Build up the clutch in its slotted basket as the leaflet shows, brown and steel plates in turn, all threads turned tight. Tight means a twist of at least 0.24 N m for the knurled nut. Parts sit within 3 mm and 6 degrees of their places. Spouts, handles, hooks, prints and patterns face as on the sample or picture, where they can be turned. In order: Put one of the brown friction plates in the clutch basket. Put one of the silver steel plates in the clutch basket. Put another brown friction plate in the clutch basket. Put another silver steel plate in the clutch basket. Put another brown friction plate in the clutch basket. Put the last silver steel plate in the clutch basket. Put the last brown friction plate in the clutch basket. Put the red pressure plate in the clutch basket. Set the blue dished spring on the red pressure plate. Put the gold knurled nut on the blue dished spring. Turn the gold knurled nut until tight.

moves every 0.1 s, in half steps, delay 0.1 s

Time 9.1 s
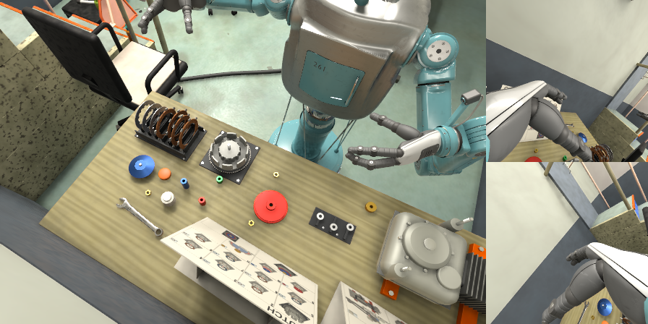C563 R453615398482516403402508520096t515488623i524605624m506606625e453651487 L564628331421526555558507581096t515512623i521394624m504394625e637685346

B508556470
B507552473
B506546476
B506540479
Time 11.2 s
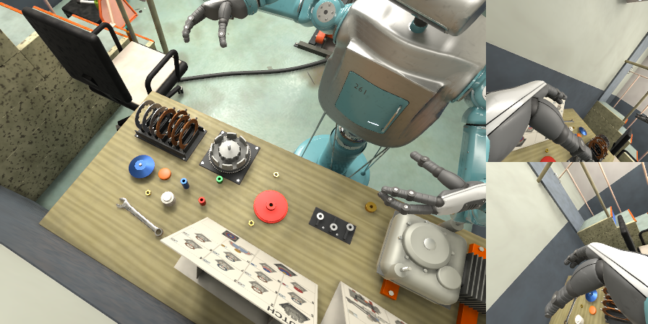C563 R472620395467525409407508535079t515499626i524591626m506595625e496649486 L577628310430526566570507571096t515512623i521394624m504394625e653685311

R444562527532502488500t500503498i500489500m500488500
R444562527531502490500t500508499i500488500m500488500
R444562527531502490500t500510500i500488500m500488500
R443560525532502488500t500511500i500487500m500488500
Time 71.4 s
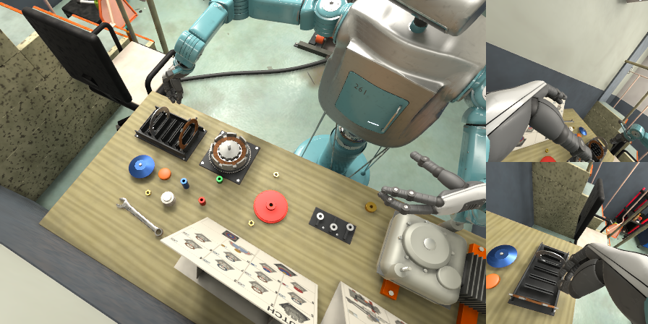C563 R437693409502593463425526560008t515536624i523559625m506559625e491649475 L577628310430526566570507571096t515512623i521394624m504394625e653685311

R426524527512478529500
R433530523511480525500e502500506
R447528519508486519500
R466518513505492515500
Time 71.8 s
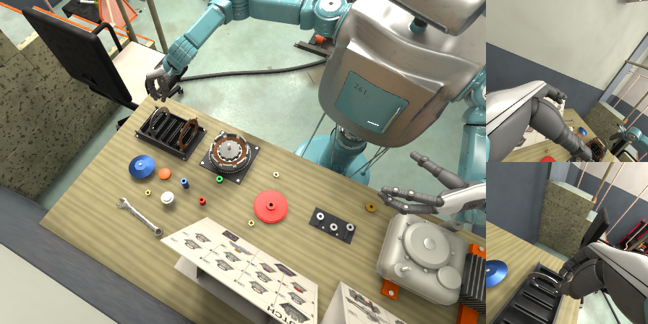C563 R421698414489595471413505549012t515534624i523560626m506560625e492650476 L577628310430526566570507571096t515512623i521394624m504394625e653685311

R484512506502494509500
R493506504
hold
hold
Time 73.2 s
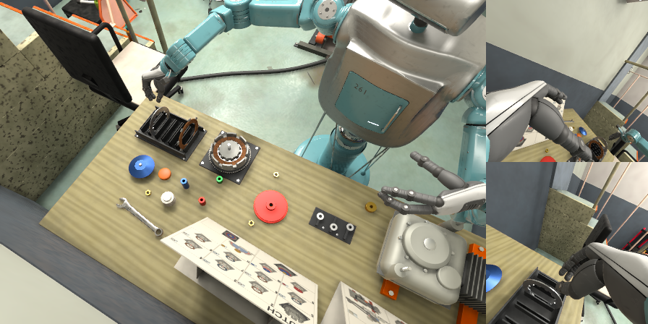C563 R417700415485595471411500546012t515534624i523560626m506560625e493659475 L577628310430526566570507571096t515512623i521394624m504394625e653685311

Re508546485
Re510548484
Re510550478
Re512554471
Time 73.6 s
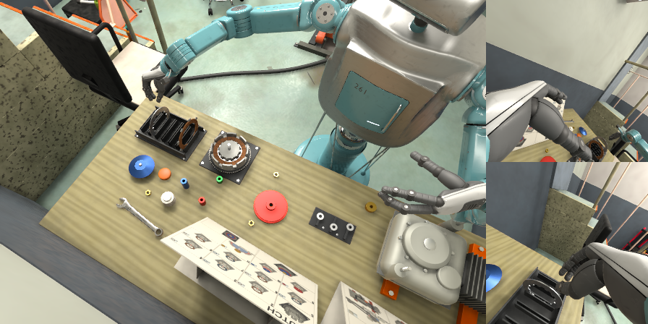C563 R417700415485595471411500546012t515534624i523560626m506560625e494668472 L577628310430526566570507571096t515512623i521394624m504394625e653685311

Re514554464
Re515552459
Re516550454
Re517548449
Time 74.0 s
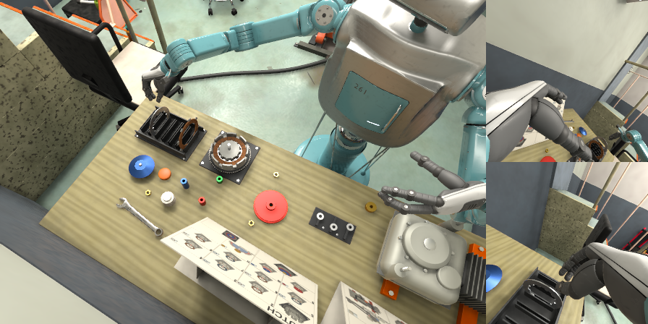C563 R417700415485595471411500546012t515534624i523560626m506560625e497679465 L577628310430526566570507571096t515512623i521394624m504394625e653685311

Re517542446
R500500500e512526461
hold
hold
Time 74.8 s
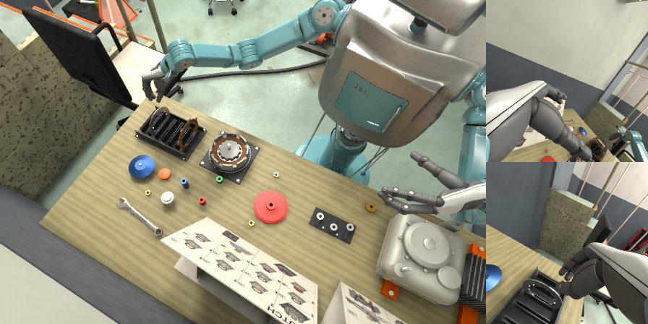C563 R417701415485595471411500546012t515534624i523560626m506560625e501688455 L577628310430526566570507571096t515512623i521394624m504394625e653685311

R498536494
R498538491
R497536490498502501500
R498532491
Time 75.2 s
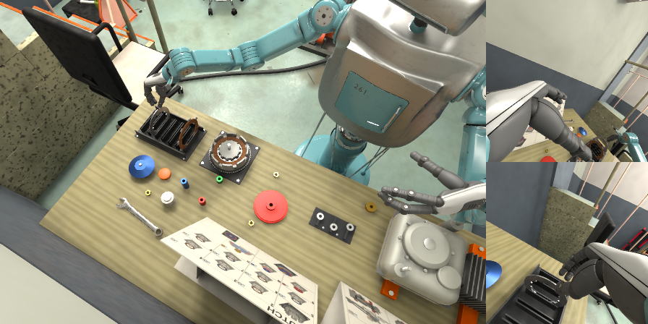C563 R417707414484595472411499546012t515534624i523560626m506560625e503690455 L577628310430526566570507571096t515512623i521394624m504394625e653685311

R496526493t500503500i500497500m500497500
R498518494t500505500i500495500m500495500
R499512496t500505500i500494500m500495500
Rt500505500i500494500m500495500
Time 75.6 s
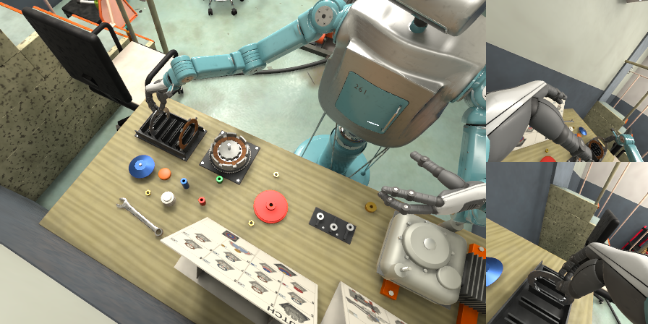C563 R416713413484595472412499547007t515536624i524558626m506558625e504692454 L577628310430526566570507571096t515512623i521394624m504394625e653685311

Rt500505500i500494500m500495500
Rt500502500i500497500m500498500
Rt501515494i498492496m499494496
Rt504530485i496485492m499487492
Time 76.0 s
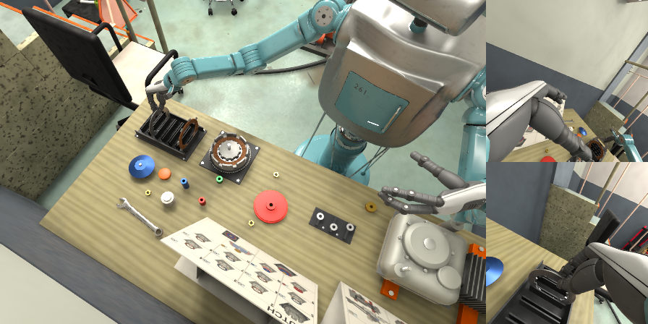C563 R416714412484594472412499547000t515539625i524553627m506553626e504692453 L577628310430526566570507571096t515512623i521394624m504394625e653685311

Rt506539476i495481489m498483489
hold
Rt505538477i494479489m496482489
Rt505537478
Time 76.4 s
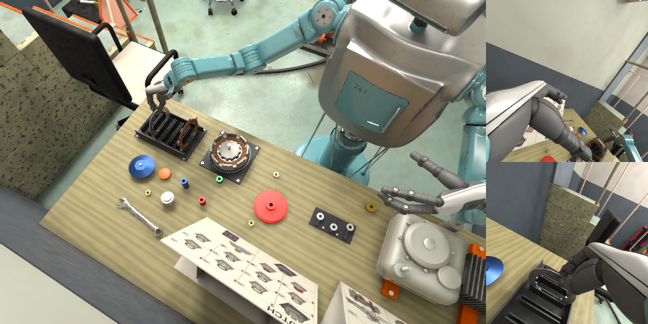C563 R416714412484595472412499547000t516542624i523552625m508552625e504692453 L577628310430526566570507571096t515512623i521394624m504394625e653685311

R497496500
hold
hold
hold
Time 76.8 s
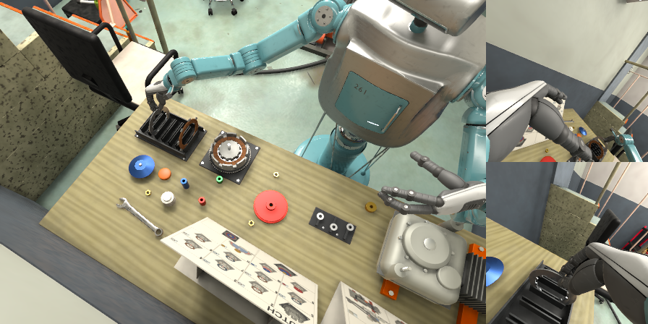C563 R416714412484595472412499547000t515541624i524552625m506552625e504692453 L577628310430526566570507571096t515512623i521394624m504394625e653685311

R500492503
R500484503
R498466501
R500448500498500501500
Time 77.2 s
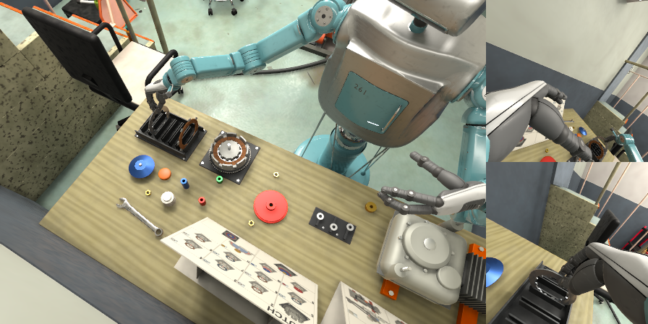C563 R416712412484595472412499547000t515541624i524552625m506552625e504692453 L576628310430526566570507571096t515512623i521394624m504394625e653685311

R503430500494498505500
R504420502488498508500
R503408503481500511500
R503402503474500512500
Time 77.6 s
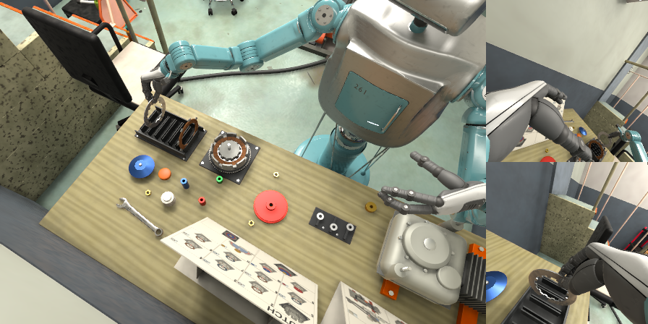C563 R416697412480592466411498546000t515542624i524552625m506552625e501689454 L576628310430526566570507571096t515512623i521394624m504394625e653685311

R508410501474502509500
R517422499474502504500
R528442492475504492500e492488494
R539460487479504481500
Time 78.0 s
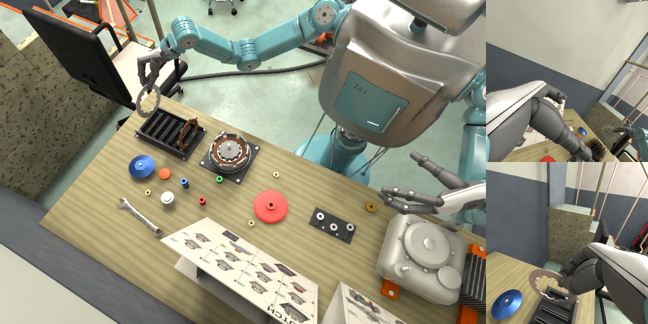C563 R418678412475583449412503548000t515542624i524552625m506552625e500687453 L576628310430526566570507571096t515512623i521394624m504394625e653685311

R547478484482504473500
R551488483483504467500
R554496483481504466500
R554502483481504466500e499498480
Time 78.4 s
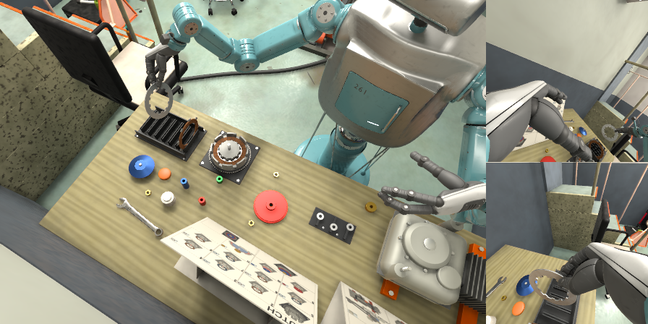C563 R429674408490579439417527549000t515542624i524552625m506552625e498684449 L576628310430526566570507571096t515512623i521394624m504394625e653685311

R553514481484504466500e498496520
R553524481484506466500e497492555
R554532486483506465500e502498561
R555538484483504465500e508506546
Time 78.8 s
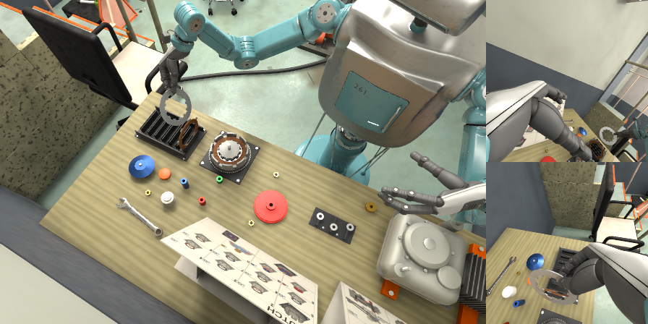C563 R441677404505571430428552547000t515542624i524552625m506552625e498683452 L577628310430526566570507571096t515512623i521394624m504394625e653685311

R554540483483504465500e513514531
R554540483483504465500e517522523
R554544483481504466500e522526523
R555552482481504466500e526528530
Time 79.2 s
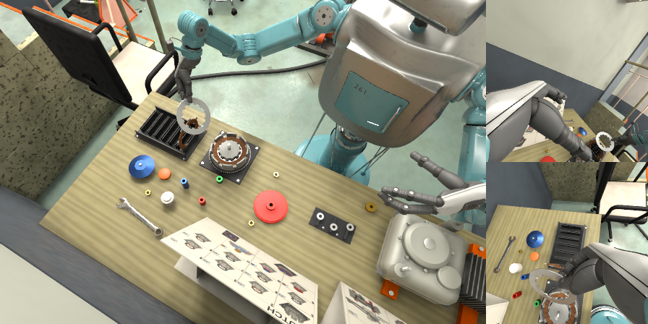C563 R453685400520559422446573542000t515542624i524552625m506552625e500686460 L577628310430526566570507571096t515512623i521394624m504394625e653685311

R555562482483504467500e532526541
R554572483484504466500e534524550
R554580483483506465500e537522553
R554584483483506465500e542528540
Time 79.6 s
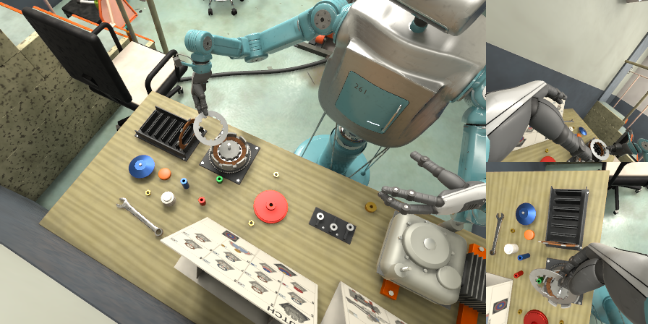C563 R465698396529543415467589533000t515542624i524552625m506552625e507692468 L577628310430526566570507571096t515512623i521394624m504394625e653685311

R549576484485504470500e544536518
R542564488488502476500e541538502
R529546491491502484500e530528498
R516526494494502490500
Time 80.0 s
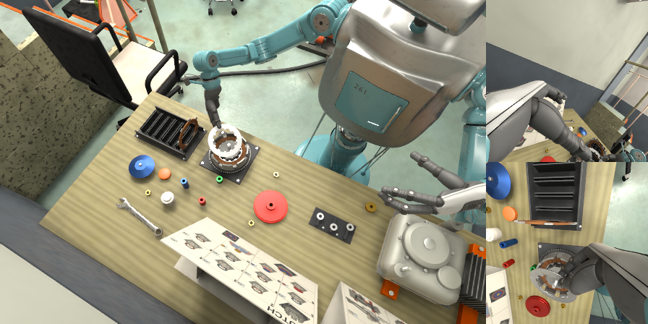C563 R475713393534528410487596525000t515541624i524552625m506552625e515699473 L577628310430526566570507571096t515512623i521394624m504394625e653685311

R507510499
R504506499499500498500
R502502499499500498500
hold
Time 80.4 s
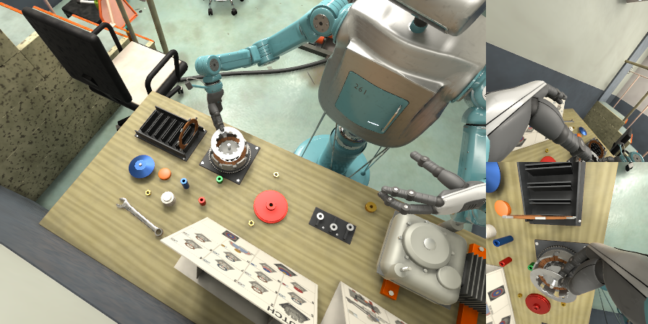C563 R477716392534525409491597523000t515541624i524552625m506552625e518701473 L577628310430526566570507571096t515512623i521394624m504394625e653685311

hold
R500502500
R500508497502500499500
R503514495503500497500
R505518493503500497500
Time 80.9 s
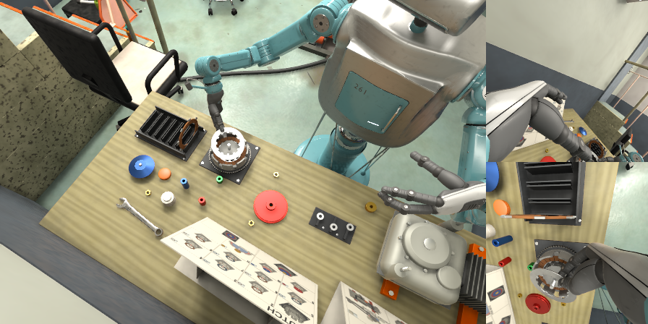C563 R477716392534525409491597523000t515541624i524552625m506552625e518701473 L577628310430526566570507571096t515512623i521394624m504394625e653685311

R503518495503500497500
R500518497
R502516499
R503514500
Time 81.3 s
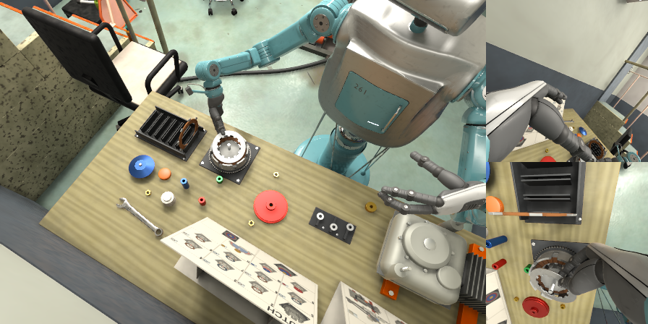C563 R477720391535526410493596525000t515541624i524552625m506552625e518702472 L577628310430526566570507571096t515512623i521394624m504394625e653685311

R500508500
R500506500
R500502500
Rt506538478i494478489
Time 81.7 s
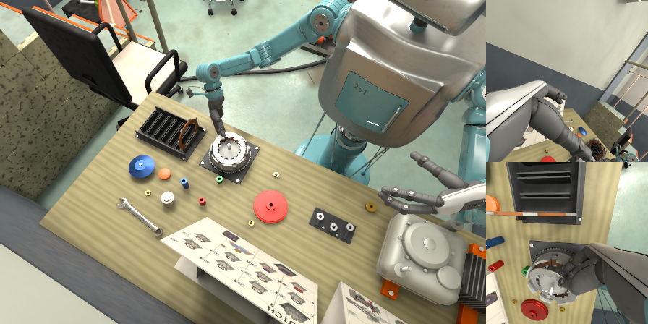C563 R478722391535526410493596525000t515541624i524552625m506552625e519702472 L577628310430526566570507571096t515512623i521394624m504394625e653685311

hold
hold
R500496500510500502500t503521491i497489495m500491495
R498494501521500506500t500501500i500501500m500499500
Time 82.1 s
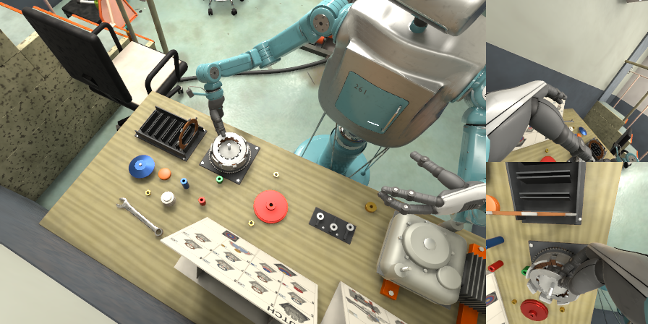C563 R478723391535526410493596525000t515541624i524552625m506552625e519702472 L577628310430526566570507571096t515512623i521394624m504394625e653685311

R498492501529500509500t500499500m500501500
R498490504532500510500i500502500m499501500
R500490506532500510500t500499499i500502499m499502499e463466497
R498490507532500510500t500498499i500503499m499502499e459458504
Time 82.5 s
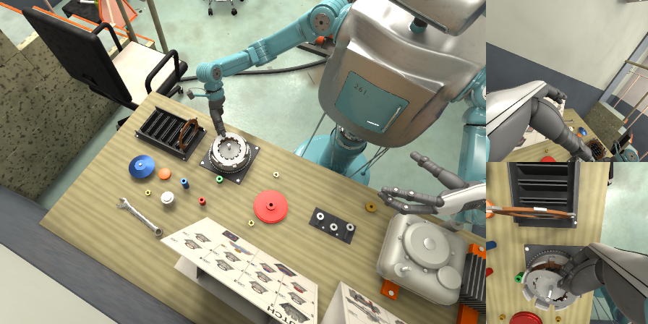C563 R477722391533545417487589543001t515539624i524554626m506555625e514698470 L577628310430526566570507571096t515512623i521394624m504394625e653685311

R498492510535500510500t500491500i501510500m500509500e457452502
R496494511535500510500t500489501i500512501m501513500e458454497
R496494511532500510500m501512500e462456493
R498494510528500508500i499504500m501505500e471462491
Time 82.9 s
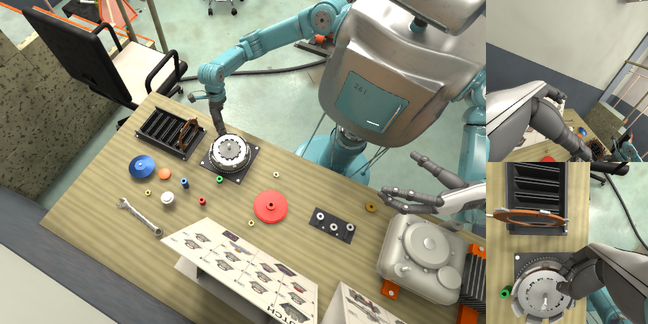C563 R477721394528566430481575563017t515532624i525563625m506563625e505689470 L577628310430526566570507571096t515512623i521394624m504394625e653685311

R498494507518500506500m500499500e479472494
R498498504510500502500t500499500m500498500
R500500500
hold
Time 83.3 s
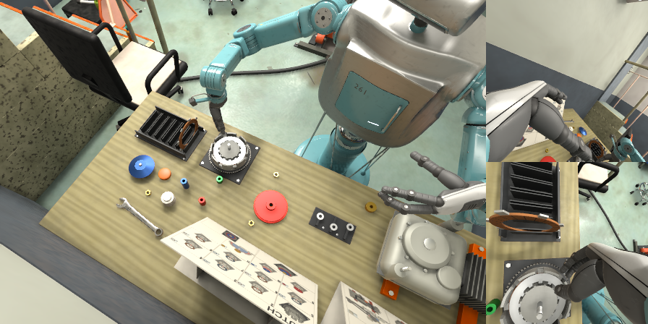C563 R476721396525576441478564573025t515528625i524567625m506567625e501683469 L577628310430526566570507571096t515512623i521394624m504394625e653686311

hold
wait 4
R500502500
hold
hold
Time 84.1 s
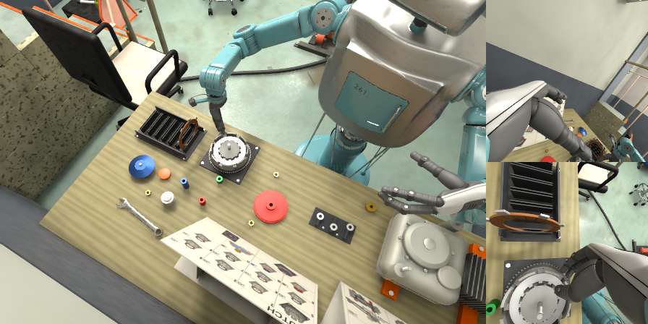C563 R476721396525577441478564574025t515527625i524567625m506567625e500683469 L577628310430526566570507571096t515512623i521394624m504394625e653685311

hold
R497496500500498503500t500505500i500495500m500496500e494486505
R493490501502494506500e490476506
R484478503506490513500t500505500i500495500m500495500e483466504
R476470502508484519500t500501500i500499500m500498500e479460503
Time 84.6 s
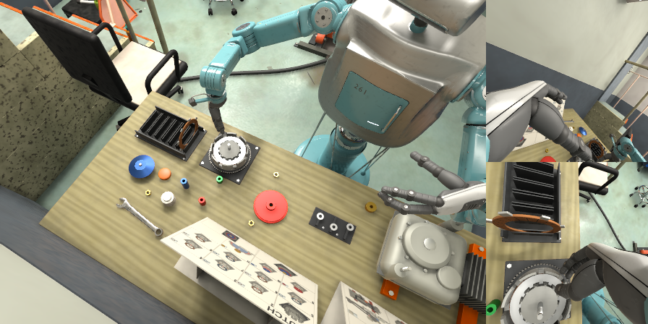C563 R475720396525577442475563574018t515531625i524563626m506564625e499681469 L577628310430526566570507571096t515512623i521394624m504394625e653685311

R469462503510480523500t501507498i500496499m500497499e479458500
R464456504511478528500t500501500i500498500m500498500
R463456506512476529500t500505498i500497499m500498499
R464458504512474529500t501510496i499495498m500495498
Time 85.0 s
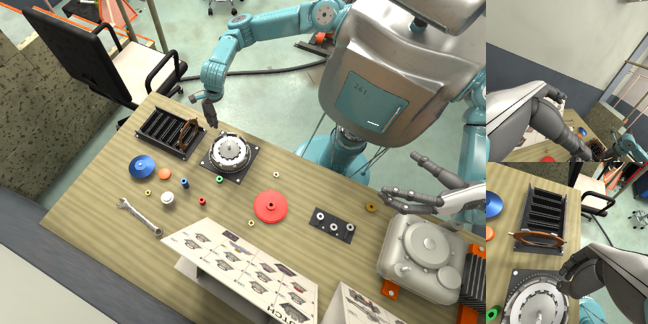C563 R469713397518585450456553573010t515535624i524560625m506561625e495673469 L577628310430526566570507571096t515512623i521394624m504394625e653685311

R464462504512476529500t500498500i500501500m500499500
R465468506512476529500t500495502m500501501
R465474506512476529500t499493503m500502502
R464480504511476528500
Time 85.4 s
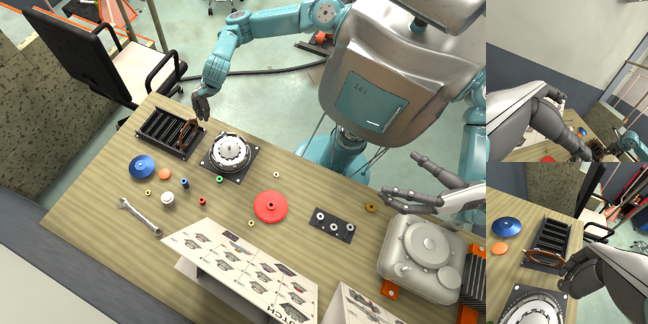C563 R461705398507591460434534566008t515536623i523559625m506559624e494669469 L577628310430526566570507571096t515512623i521394624m504394625e653685311

R464482504511476528500
R467484505512476529500
R470486505512480526500
R473488505508482522500
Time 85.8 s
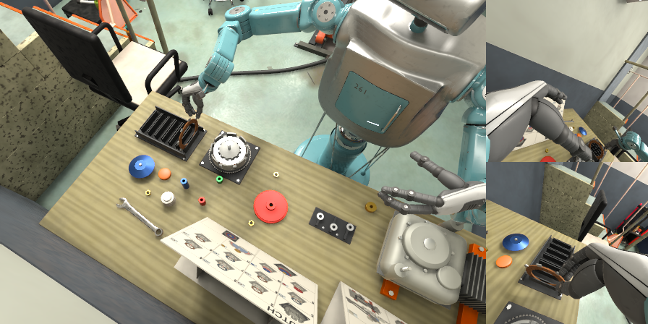C563 R453701399494595468418514555012t515533625i524560625m506560626e493666471 L577628310430526566570507571096t515512623i521394624m504394625e653685311

R483492501505488515500
R491496502502494509500
R496498501501496504500
R496500501
